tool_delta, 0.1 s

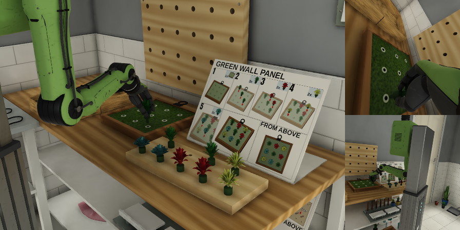R -114 464 1220, 38 92 6, -3 -6 100, 14, tips 15 31 124, 21 61 125, 4 59 125, -12 54 121. Base. Camera 549, -1 36 93, 100 4 0

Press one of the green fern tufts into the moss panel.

R502499506501502503487t501515496i499490497m501495498r500500500 B500500500
